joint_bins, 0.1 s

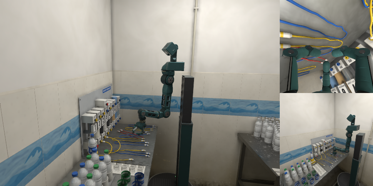R joints -31 -4 109 -4 -113 34, 391 109 107, 58 -14 -81, 82 3 58, 31, tips 0 -24 137, 20 12 136, -21 12 136. Torso joints 827. Base. Camera 156 1746 849, 11 -97 -20, -99 -11 1

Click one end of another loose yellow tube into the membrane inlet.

133 127 130 138 128 149 52 128 128 128 128 128 128 128 128 128 128 128 128 128
